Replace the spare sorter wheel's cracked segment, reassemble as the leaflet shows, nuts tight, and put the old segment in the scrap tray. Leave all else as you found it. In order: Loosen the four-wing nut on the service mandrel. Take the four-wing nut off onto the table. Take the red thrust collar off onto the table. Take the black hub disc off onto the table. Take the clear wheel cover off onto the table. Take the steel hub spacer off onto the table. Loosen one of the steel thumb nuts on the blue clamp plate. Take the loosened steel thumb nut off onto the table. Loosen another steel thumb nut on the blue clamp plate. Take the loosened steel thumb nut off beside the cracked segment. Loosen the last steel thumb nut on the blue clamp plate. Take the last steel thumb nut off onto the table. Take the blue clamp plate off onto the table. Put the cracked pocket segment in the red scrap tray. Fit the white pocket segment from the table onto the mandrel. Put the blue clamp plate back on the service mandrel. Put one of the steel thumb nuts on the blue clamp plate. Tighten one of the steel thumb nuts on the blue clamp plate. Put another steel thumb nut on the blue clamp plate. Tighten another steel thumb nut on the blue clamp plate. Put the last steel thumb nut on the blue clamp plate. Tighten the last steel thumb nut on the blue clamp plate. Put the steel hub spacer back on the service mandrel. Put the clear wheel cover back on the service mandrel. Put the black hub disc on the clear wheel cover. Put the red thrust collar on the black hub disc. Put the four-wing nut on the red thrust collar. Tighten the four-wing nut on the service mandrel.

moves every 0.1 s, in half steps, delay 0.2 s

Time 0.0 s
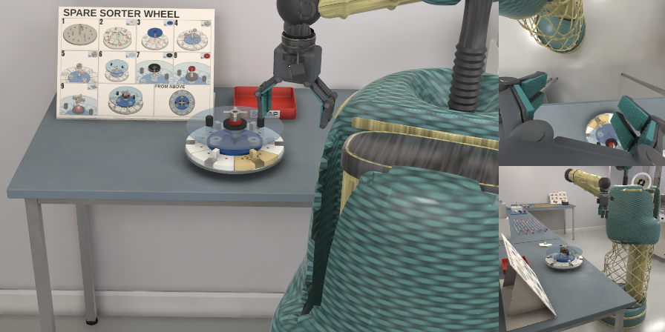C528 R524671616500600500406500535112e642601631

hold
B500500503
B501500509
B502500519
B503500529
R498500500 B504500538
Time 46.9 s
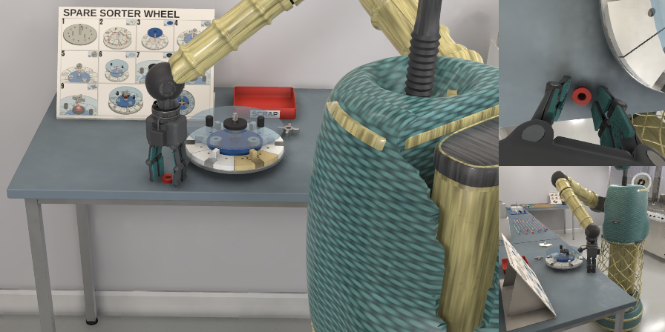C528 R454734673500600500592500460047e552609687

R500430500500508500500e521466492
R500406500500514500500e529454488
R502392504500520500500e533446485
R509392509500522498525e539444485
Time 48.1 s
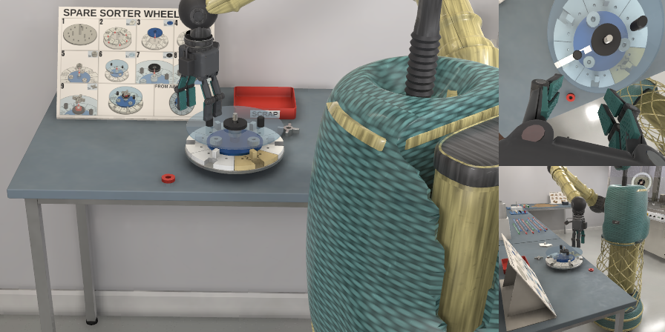C528 R475698688500600500573500431072e583588686

R560514545500514500500
R536526527500510500500
R513538511502506498500
R502542500
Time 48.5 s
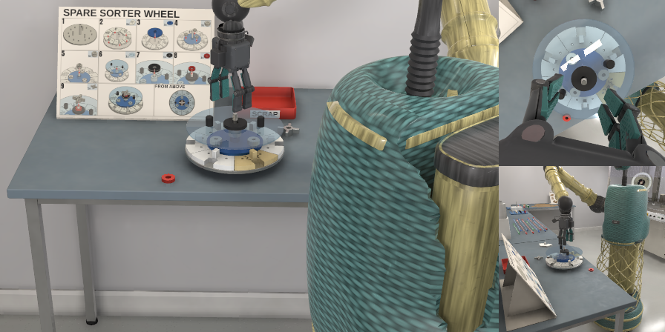C528 R491699701499600499563500423072e598589689

R498532498
R500518500e497512508
hold
hold
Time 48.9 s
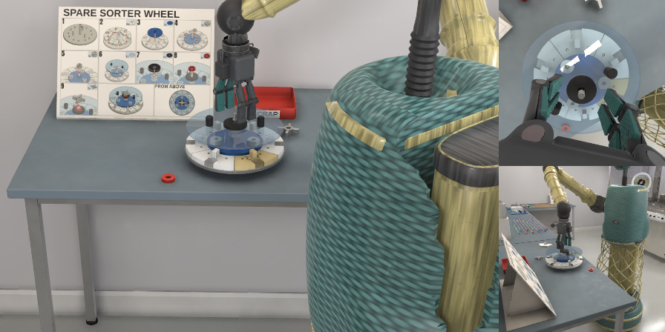C528 R493707702500600500561500421072e597591690

hold
R498500498
R498500498
hold
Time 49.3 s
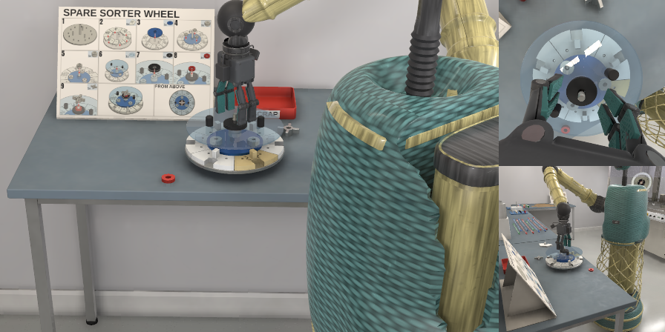C528 R493707702500600500561500421072e597592690

R500500500
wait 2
R500508498
R500518498
R500524498
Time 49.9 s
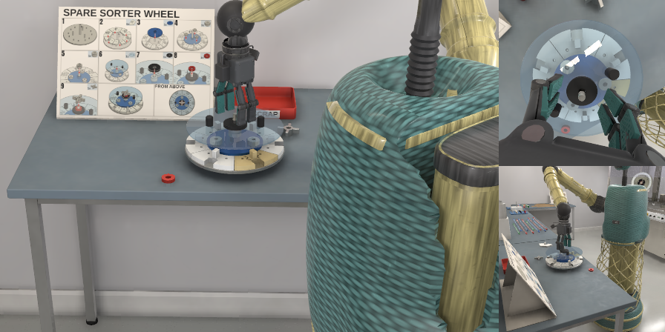C528 R493708702500600500561500421072e597592690

R500522498
R498512498
R498502500
hold
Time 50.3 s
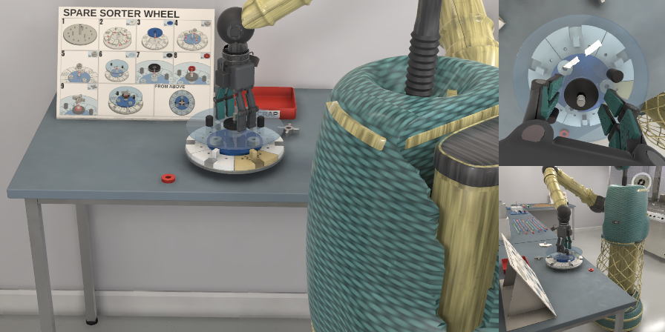C528 R493712702500600500561500421072e595593691

R500500500500500500460
R500500500500500500460
R500500500500500500460
R500500498500500500460
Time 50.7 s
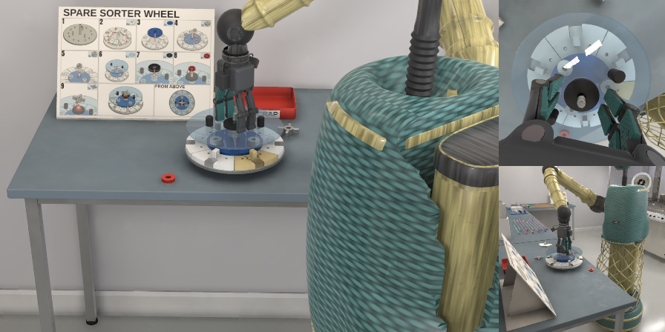C528 R493713702500600500561500421070e595594691

R500500498500500500490
R500500500500500500490
R500500500500500500490
hold
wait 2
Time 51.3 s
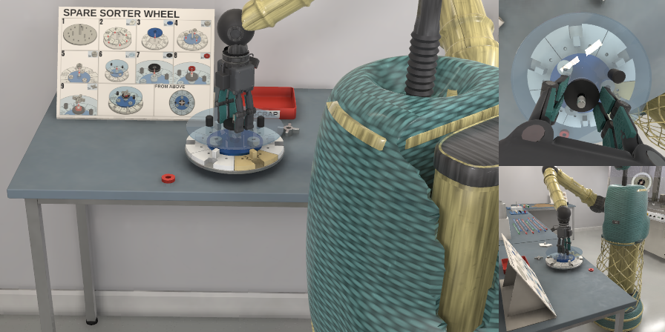C528 R493713702500600500561500421055e595594691

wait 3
R500482500500502500500
R500462500500506500500
R498438498500516500500e513474485
R490428497500526498500e506468480
R460444493500530498500
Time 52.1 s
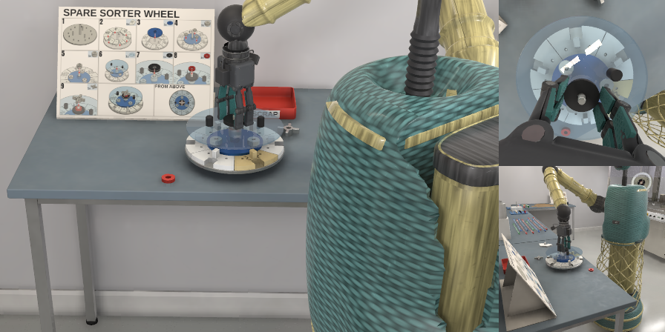C528 R493709702500600500560500420055e597592690

R427472484500534500500
R401492480500536500500
R389498479500538500500e394500477
R389500479500538500500e392508475
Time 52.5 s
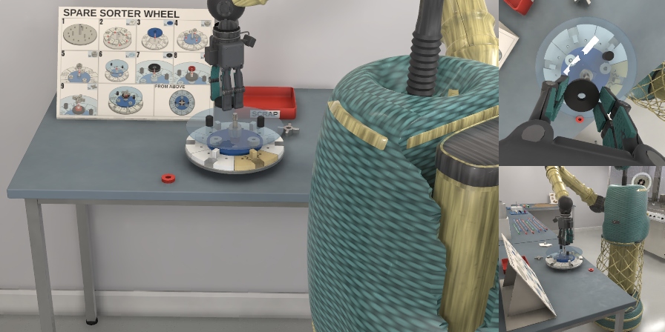C528 R485697701500600500541500409055e591586686

R389502479502538502500e394510471
R392518477502542502500
R401538480502546502500
R425568484502546502500
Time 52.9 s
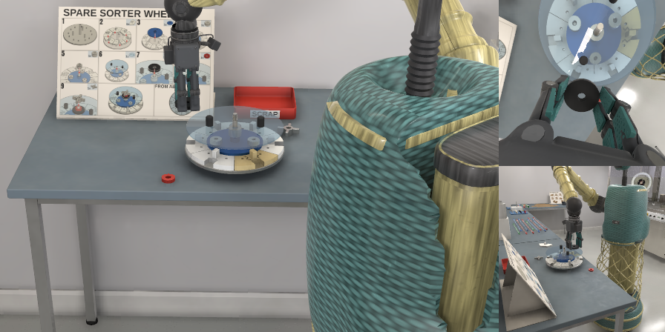C528 R462697696501600500513499401055e567587680

R453592490500546502500
R480608496500544502500e444546497
R496610500502538502500e458544502
R502594500502530502500e466538503
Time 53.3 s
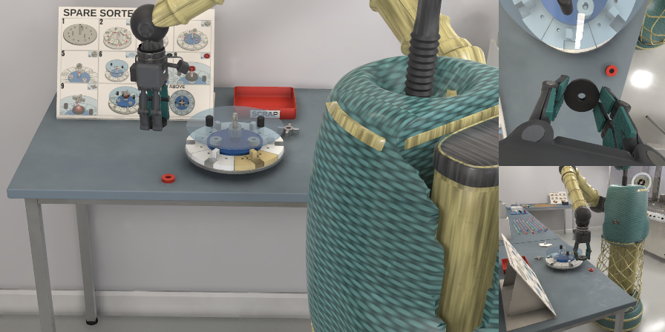C528 R445711693501600499479500402055e547593674

R502574498500520500500e472532502
R502548500500510500500e484524503
R504532502
hold
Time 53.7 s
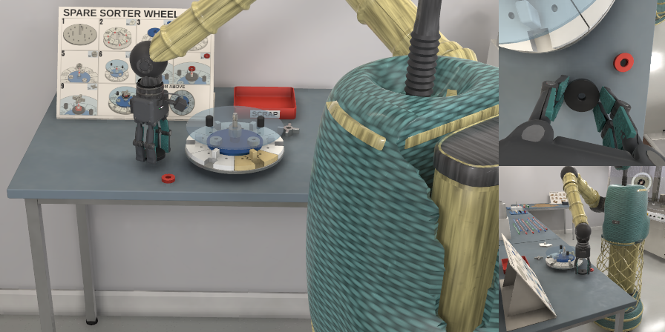C528 R444731692500600499457500410055e538602675

R502502498
R500502498
hold
R500502500500502500517
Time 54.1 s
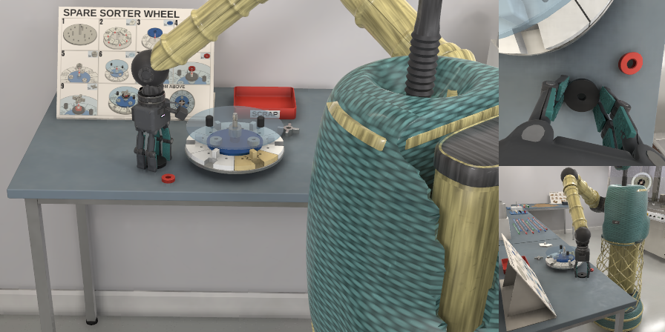C528 R444735693500600500456500410055e537604675

hold
hold
hold
hold
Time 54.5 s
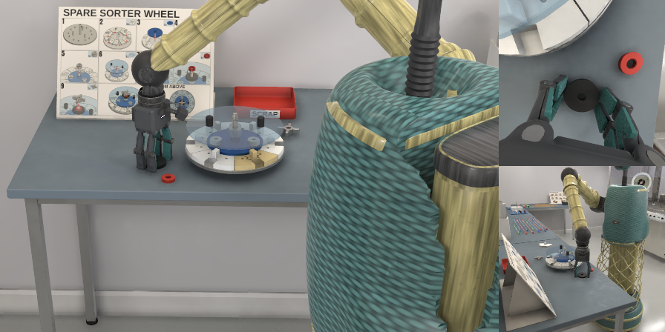C528 R444735693500600500455500411068e537604675

hold
R498484500500502500500
R500464500500506500500
R500436500500520500500
R500414500500536500500e516446475
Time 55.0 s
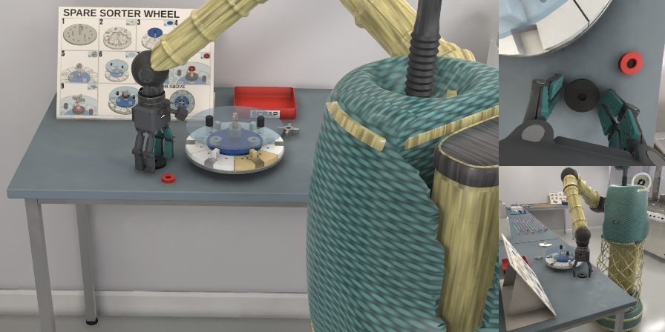C528 R444734693500600500454500411072e537603675

R500402500500546500500e519438467
R506398500500550498500e521434464
R526402506500554498500e529432464
R547414514500560498462e541428465
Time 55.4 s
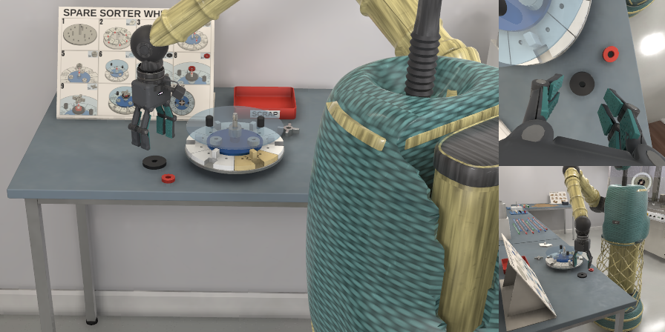C528 R444717693499600500435499424072e541592669

R572440522500560500500e550434472
R592468526500558500500e556444481
R600488528500552498500e555454487
R596496528500546498500
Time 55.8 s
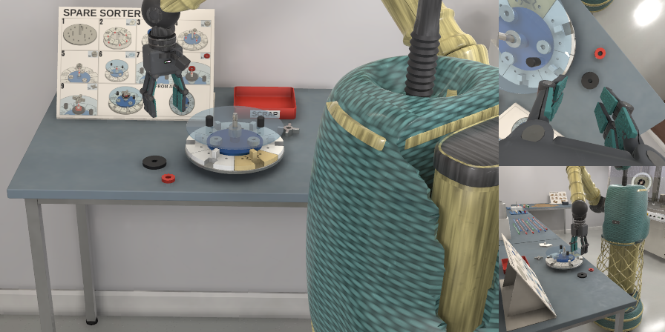C528 R454699696499600500409500458048e549577662

R578500523500538498500
R557506517500528498500
R529518508500518500500
R508528503500508500500
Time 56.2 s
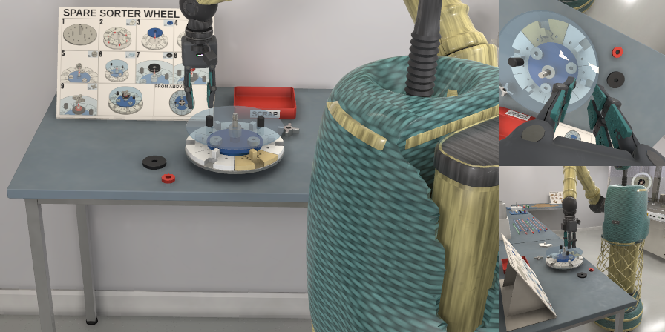C528 R474698701500600500400500492034e560568659

R500526498
R498514498
R500504498
hold
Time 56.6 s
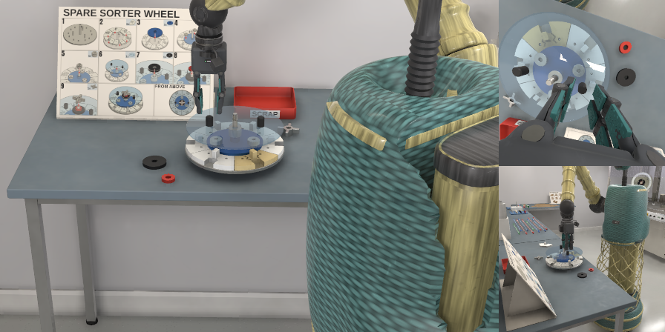C528 R477703702500600500400500501034e560569660

hold
hold
R500500500
R498500500
R500500500
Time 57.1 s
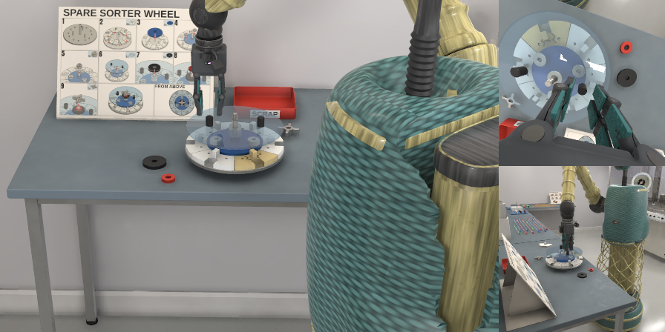C528 R477703702500600500400500500034e559569660

hold
R500500500
R498508500
R498520500
R498528500e491516513
R498530500
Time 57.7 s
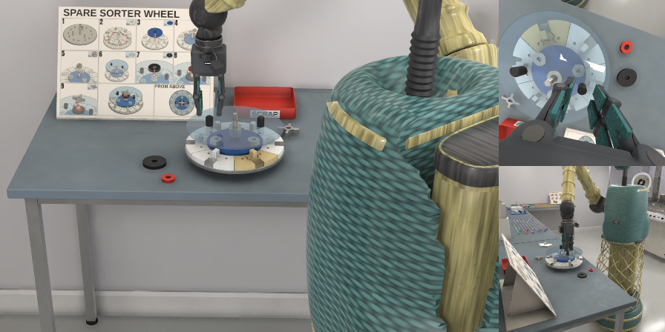C528 R477704702500600500400500500034e559570660

R500528500
R500524498
R500514498
hold
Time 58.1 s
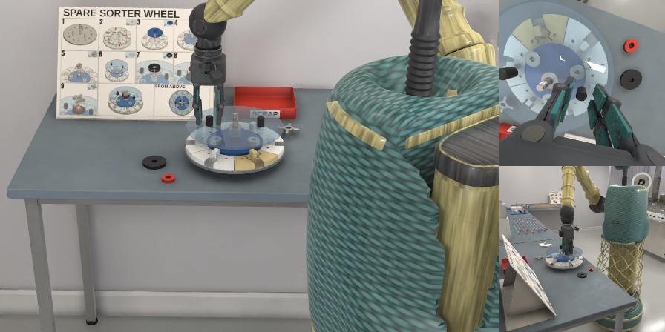C528 R477710702500600500400500500034e557573662

hold
R500498498500500500466
hold
hold
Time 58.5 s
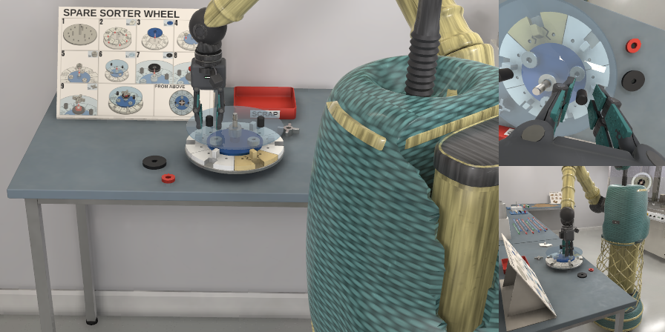C528 R477712702500600500400500500034e556573662

hold
hold
hold
R500482500
R500462500
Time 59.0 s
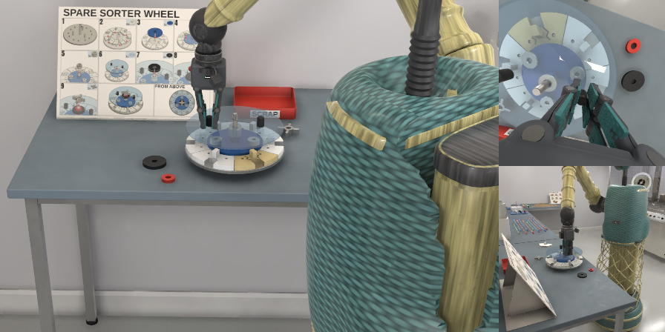C528 R477712702500600500400500500014e556573662

R500438500
R502422502e530470482
R515426511e539472489
R536444523e546478498
